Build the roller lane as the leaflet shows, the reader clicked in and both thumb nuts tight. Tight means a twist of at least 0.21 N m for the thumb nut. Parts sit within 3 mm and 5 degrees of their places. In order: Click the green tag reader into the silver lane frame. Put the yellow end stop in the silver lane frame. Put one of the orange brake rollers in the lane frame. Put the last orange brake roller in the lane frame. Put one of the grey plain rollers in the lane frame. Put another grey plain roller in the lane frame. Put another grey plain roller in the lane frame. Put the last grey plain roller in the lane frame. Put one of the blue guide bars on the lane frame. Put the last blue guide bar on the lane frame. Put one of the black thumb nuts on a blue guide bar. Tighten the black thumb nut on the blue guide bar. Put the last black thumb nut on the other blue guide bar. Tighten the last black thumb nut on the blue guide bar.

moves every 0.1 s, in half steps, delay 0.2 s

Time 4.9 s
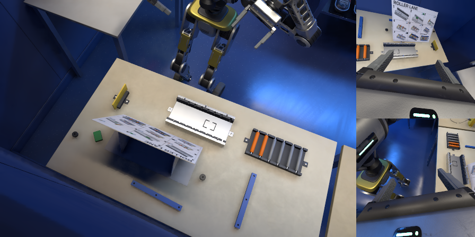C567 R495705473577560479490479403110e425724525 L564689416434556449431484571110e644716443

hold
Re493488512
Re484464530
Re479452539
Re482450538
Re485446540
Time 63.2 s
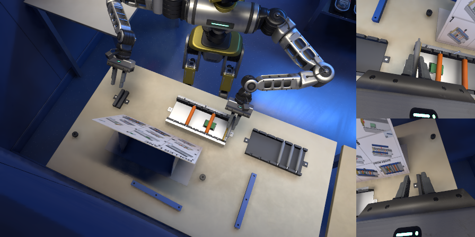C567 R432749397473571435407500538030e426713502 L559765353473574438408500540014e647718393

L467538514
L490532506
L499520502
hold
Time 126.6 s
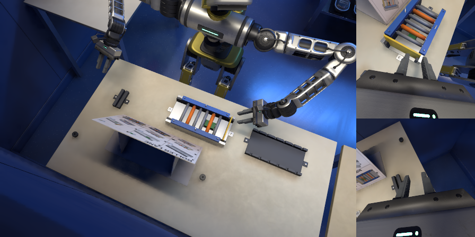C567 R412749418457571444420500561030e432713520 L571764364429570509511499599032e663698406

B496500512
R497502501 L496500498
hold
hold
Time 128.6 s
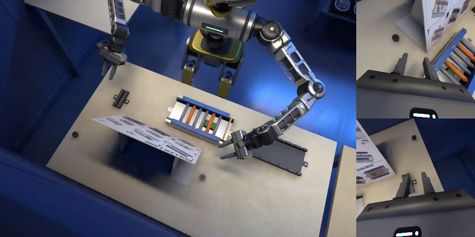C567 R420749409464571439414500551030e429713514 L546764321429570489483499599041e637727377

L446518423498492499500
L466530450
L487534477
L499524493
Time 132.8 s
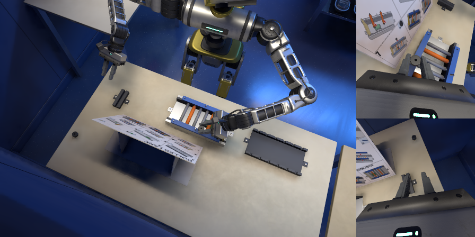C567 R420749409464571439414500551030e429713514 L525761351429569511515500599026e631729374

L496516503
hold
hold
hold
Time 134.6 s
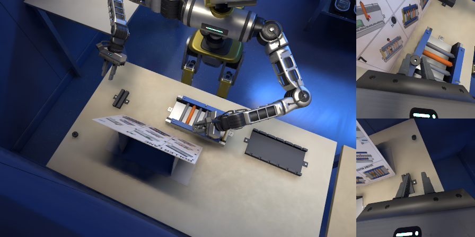C567 R420749409464571439414500551030e429713514 L521769353429569512516500599026e627732374

hold
hold
hold
hold
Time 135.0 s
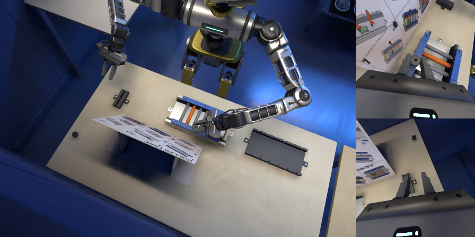C567 R420749409464571439414500551030e429713514 L521766353428569511516500599026e627732374

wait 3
L500504500501500498500
L502508501
L502512501
L502516501
L500516500
L500508500
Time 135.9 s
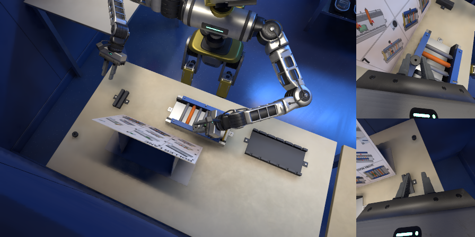C567 R420749409464571439414500551030e429713514 L521767353428569512516500599026e627732374

hold
hold
L500502500500500500514
L500502500499500497513
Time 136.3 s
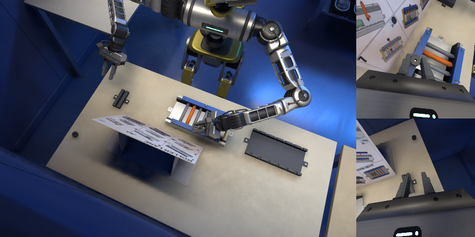C567 R420749409464571439414500551030e429713514 L521769353429569512516499599026e627733374

L500504500497500485500
L502504501495500472500
L503504499495500468500
L503504499494500465500
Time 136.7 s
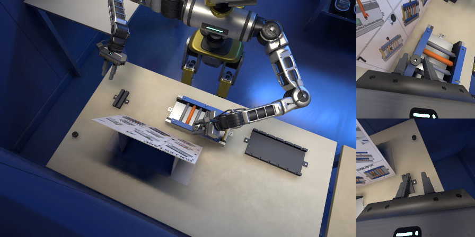C567 R420749409464571439414500551030e429713514 L521769353434575511516500599039e626731373

L503504499494500465500
L503502499494500465500
L503504499494500465500
L503504499494502465500
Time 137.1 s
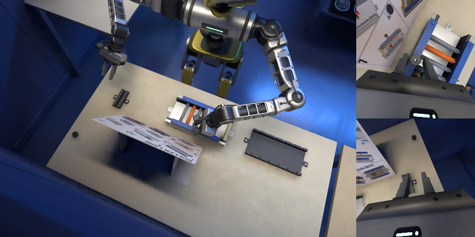C567 R420749409464571439414500551030e429713514 L522770353456590507516500599039e617726368

L503504499493502467500
L503502499493500467500
L503504499494500465500
L502504501495494468496
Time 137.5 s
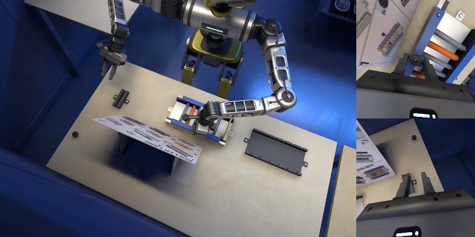C567 R420749409464571439414500551030e429713514 L522771353481598503516500599039e605720365

L502502501499458481500
L500500500501418494500
L501500498500402500500
L500500500500400500500
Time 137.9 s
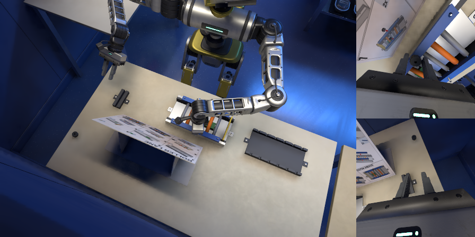C567 R420749409464571439414500551030e429713514 L523772353500600500494500600035e594717364

L500500500500400500500
L500500500498400499500
L500500500500400500500
L499500502500400500500
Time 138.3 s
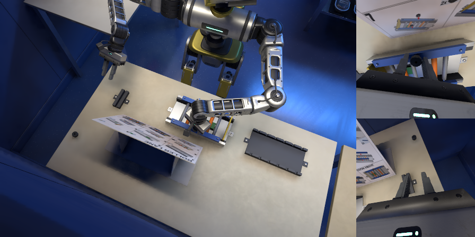C567 R420749409464571439414500551030e429713514 L523772353500600500426500567035e594718364

L500500500500400500500
L500500500500400500500
L500500500500400500500
L500500500498400499500
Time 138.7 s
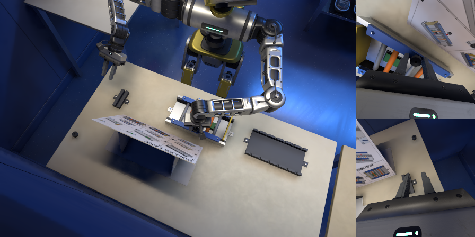C567 R420749409464571439414500551030e429713514 L523772353500600500400500497035e594720365

L500500500498400499500
L500500500500400500500
L500500500500402500500e502502501
L500502500500408500500
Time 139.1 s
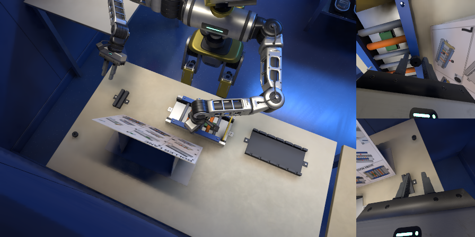C567 R420749409464571439414500551030e429713514 L523772353500600500430500428035e594721365

L500500500500442500500
L500500500500480500500
hold
hold
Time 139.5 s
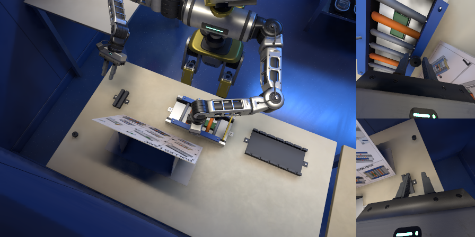C567 R420749409464571439414500551030e429713514 L523772353500600500477500403035e593722365

L500500500500502500465
hold
L500500500500500500500
L500500500
L500500500500524500500
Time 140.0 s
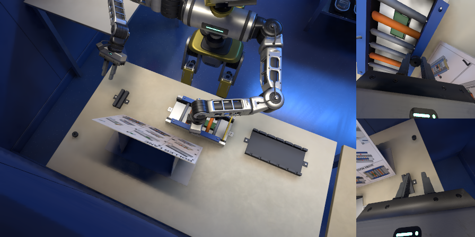C567 R420749409464571439414500551030e429713514 L523772353500600500477500403027e593722365

L500500500500568500500
L500500500500596500500
L500500500500604500500
L500500500500606500500
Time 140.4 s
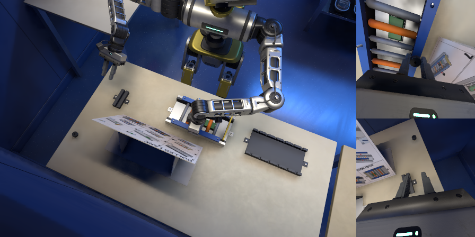C567 R420749409464571439414500551030e429713514 L523772353500600500454500411027e594722365

L502500501500606500500
L502500501501606498500
L502500501501608498500
L502500501500608500500
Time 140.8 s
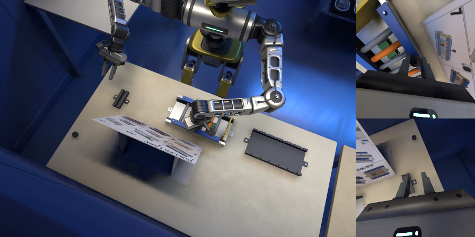C567 R420749409464571439414500551030e429713514 L522772353500600500404500471027e594720365

L502500501501606498500
L502500501501606498500
L504500502500606500500
L504500502500606500500
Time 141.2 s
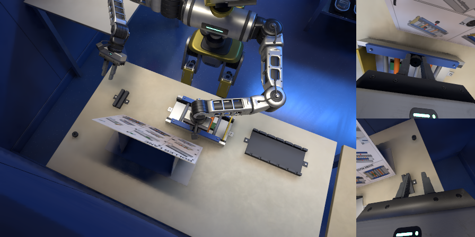C567 R420749409464571439414500551030e429713514 L522772353500600500414500551027e594718364

L504500500501606498500
L504500500501606498500
L504500500500606500500
L504500500500606500500
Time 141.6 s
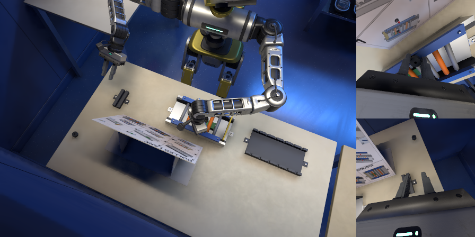C567 R420749409464571439414500551030e429713514 L522772353500600500478500597027e594717364

L504500500499606497500
L503500499499606497500
L504500497500606500500
L504500497500606500500
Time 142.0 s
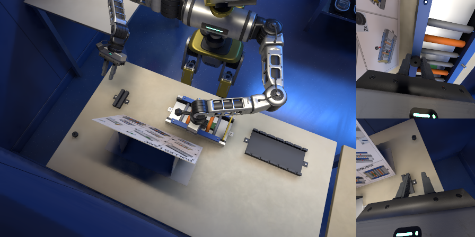C567 R420749409464571439414500551030e429713514 L522772353500600500556500583027e594716364

L504500497498606499500
L504500497500606500500
L504500497501606498500
L502500496498606499500
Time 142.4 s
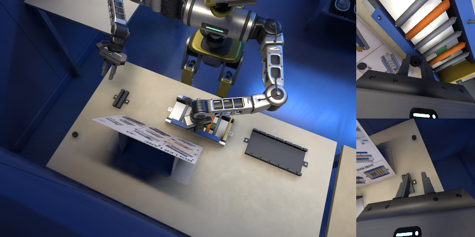C567 R420749409464571439414500551030e429713514 L522772353500600500599500516027e594715364

L501500498500606500500
L501500498500606500500
L501500498498606499500
L501500498500582500515
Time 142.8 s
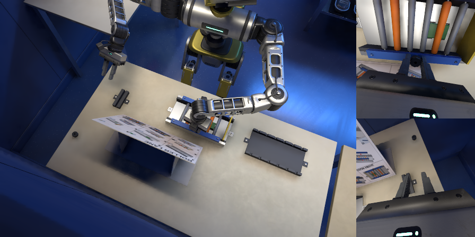C567 R420749409464571439414500551030e429713514 L523772353500600500580500439027e594714364

L501500498500538500509
L501500498498510499500
hold
hold
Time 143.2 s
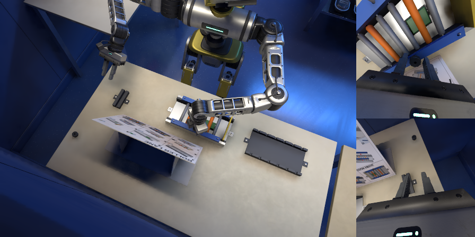C567 R420749409464571439414500551030e429713514 L523772353500600500534500406042e594714364

hold
L500500500500474500500
L500500500500432500500
L500500500500402500500
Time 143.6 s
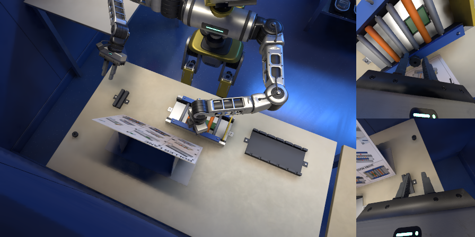C567 R420749409464571439414500551030e429713514 L523772353500600500533500406036e594713364

L499500502500394500500
L499500502500394500500
L500500500500394500500
L500500500499392502500
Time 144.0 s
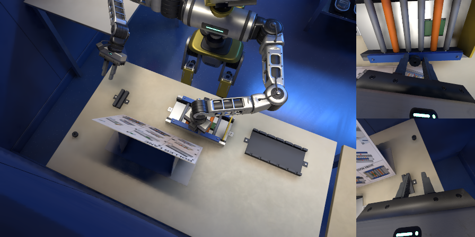C567 R420749409464571439414500551030e429713514 L523772353500600500584500445036e594714364

L500500500499392502500
L500500500500394500500
L501500498500394500500
L500500500500394500500
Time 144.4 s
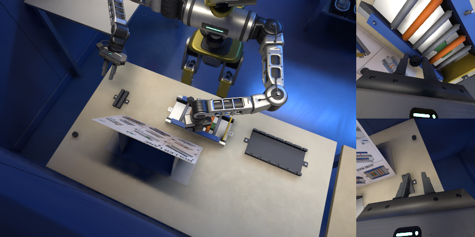C567 R420749409464571439414500551030e429713514 L523772353500600500599500514036e594715364

L500500500500394500500
L500500500500392500500
L500500500500392500500
L500500500500394500500e498496499
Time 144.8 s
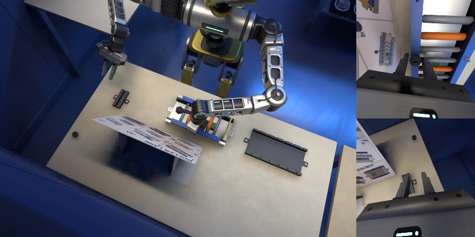C567 R420749409464571439414500551030e429713514 L523772353500600500549500587036e594717364

L500500500498394499500
L500498500498394499500
L499500502500394500500
L500500500499392502500
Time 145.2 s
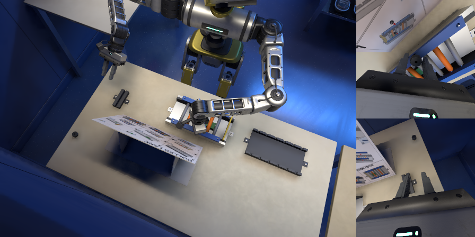C567 R420749409464571439414500551030e429713514 L523772353500600500470500595036e594717364

L500500500499392502500
L500500500500394500500
L500500500501394498500
L500500500500394500500
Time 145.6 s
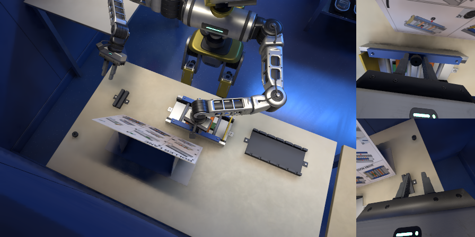C567 R420749409464571439414500551030e429713514 L523772353500600500410500543036e594718364

L500500500500392500500
L500500500500392500500
L500500500500394500500
L500500500500394500500
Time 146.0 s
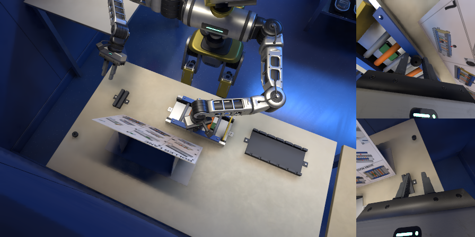C567 R420749409464571439414500551030e429713514 L523772353500600500407500463036e594720365

L500500500500394500500
L500500500500418500500
L500500500500460500500
hold
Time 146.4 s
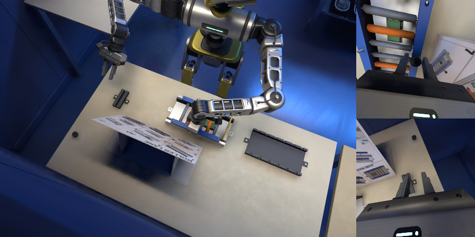C567 R420749409464571439414500551030e429713514 L523772353500600500463500407036e594722365

hold
L500500500500502500465
hold
hold
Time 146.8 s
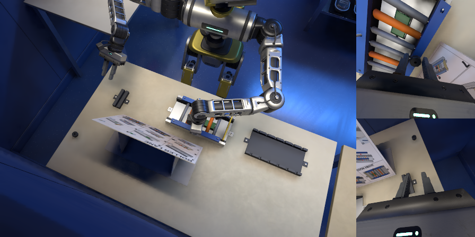C567 R420749409464571439414500551030e429713514 L523772353500600500481500402036e594722365

hold
L500500500500508500500
L500500500500546500500
L500500500500586500500
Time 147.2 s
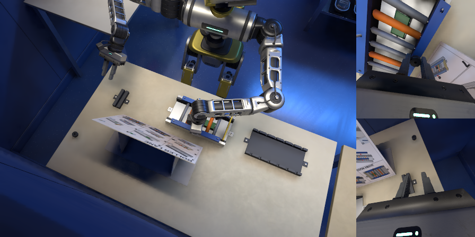C567 R420749409464571439414500551030e429713514 L523772353500600500479500402027e594722365

L500500500500602500500
L500500500500606500500
L500500500500608500500
L502500501500606500500
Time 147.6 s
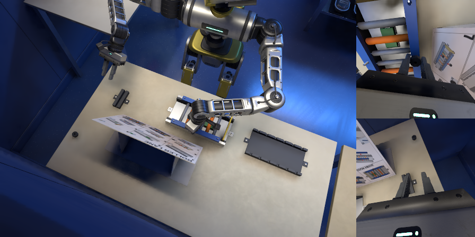C567 R420749409464571439414500551030e429713514 L523772353500600500425500434027e594721365

L502500501500606500500
L502500501500608500500
L502500501500608500500
L502500501500606500500
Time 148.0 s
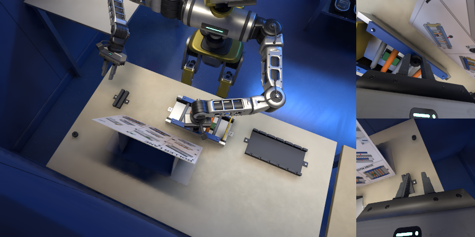C567 R420749409464571439414500551030e429713514 L522772353500600500400500510027e594719365

L504500502500606500500
L504500502500608500500
L504500502500608500500
L504500500500606500500
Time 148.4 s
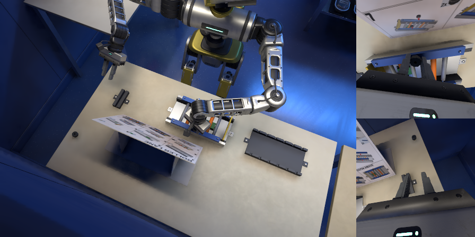C567 R420749409464571439414500551030e429713514 L522772353500600500439500580027e594718364

L504500500501606498500
L504500500501608498500
L504500500500608500500
L505500498500606500500
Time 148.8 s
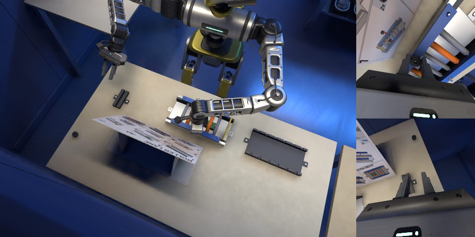C567 R420749409464571439414500551030e429713514 L522772353500600500517500599027e594716364

L504500497500606500500
L504500497498606499500
L504500497498606499500
L504500497500606500500
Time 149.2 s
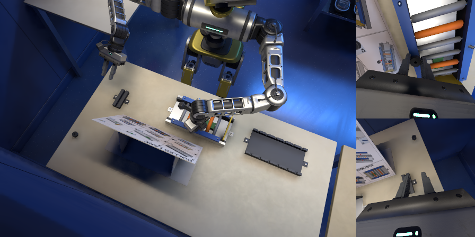C567 R420749409464571439414500551030e429713514 L522772353500600500578500563027e594715364

L504500497500606500500
L502500496500608500500
L502500496500608500500
L502500496500606500500
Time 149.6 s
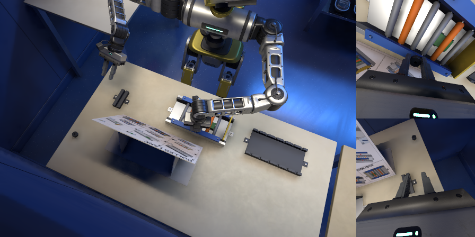C567 R420749409464571439414500551030e429713514 L522772354500600500599500486027e594715364

L501500498500606500500
L501500498500600500514
L501500498500562500508
hold
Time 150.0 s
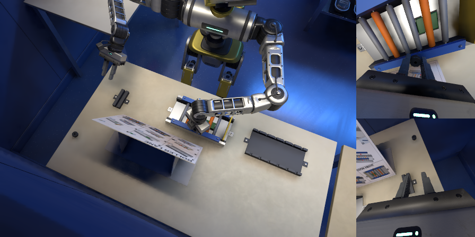C567 R420749409464571439414500551030e429713514 L523772353500600500549500413027e594714364

L500500500500502500500
L500500500500492500500
L500500500500454500500
L500500500500414500500
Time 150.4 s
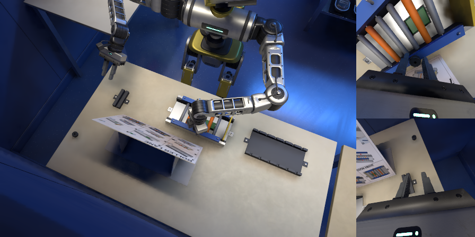C567 R420749409464571439414500551030e429713514 L523772353500600500534500406035e594714364

L500500500500396500500
L500500500500394500500
L500500500500394500500
L500500500500394500500
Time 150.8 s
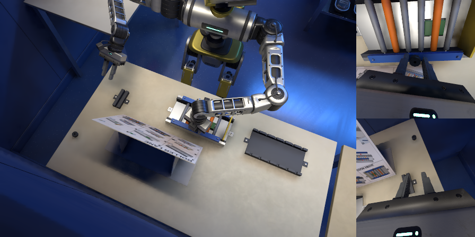C567 R420749409464571439414500551030e429713514 L523772353500600500583500445035e594714364

L500500500500392500500
L500500500500392500500
L500500500500394500500
L500500500500394500500
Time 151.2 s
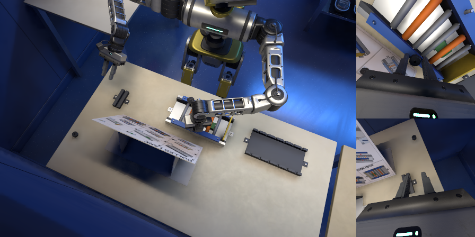C567 R420749409464571439414500551030e429713514 L523772353500600500597500524035e594715364

L499500502498394499500
L500500500498394499500
L500500500500392500500e500500500
L500500500500392500500
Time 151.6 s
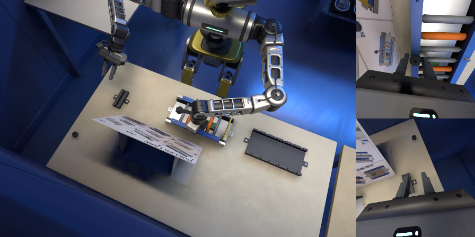C567 R420749409464571439414500551030e429713514 L523772353500600500550500587035e594716364

L500500500500394500500
L500500500499394502500
L500500500499392502500
L500500500500394500500
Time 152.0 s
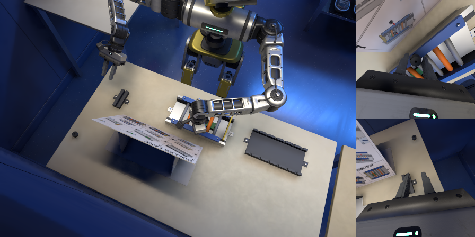C567 R420749409464571439414500551030e429713514 L523772353500600500470500595035e594717364

L500500500500394500500
L500500500500392500500
L500500500500392500500
L498500499500394500500
